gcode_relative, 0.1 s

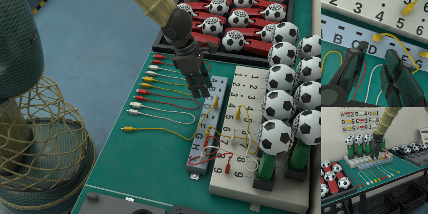R 819 -253 110, 32 -7 -94, -18 -98 1, 32. Camera 798 -1071 889, -9 68 -73, 100 8 -5

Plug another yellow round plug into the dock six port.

G91 G1 X-11.3 Y-2.9 Z9.8 A0.2 B3.5 C0.5 S32.0
